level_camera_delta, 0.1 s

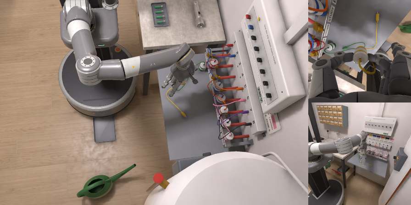R 239 1414 597, 17 99 0, -82 14 -56, 32, tips 0 -27 157, 30 98 176, 0 29 160, -30 102 174. Base. Camera 1597, 6 95 31, 100 -6 0

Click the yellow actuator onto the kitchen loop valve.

R504516536501500500485t500520491i500500500m500466480r500506496 B500500500
